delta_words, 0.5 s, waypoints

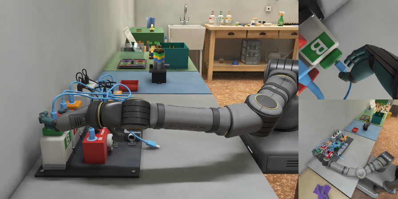R -234 265 643, -68 3 74, -73 9 -67, 24, tips 12 21 104, 18 58 105, 4 58 105. Base. Camera 415, 0 33 94, 100 0 0

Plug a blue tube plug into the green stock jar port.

R right 2 up 4 away 1 tipnear 17 ccw 3 tipright 9 close 1t501500500i500500500m500500500
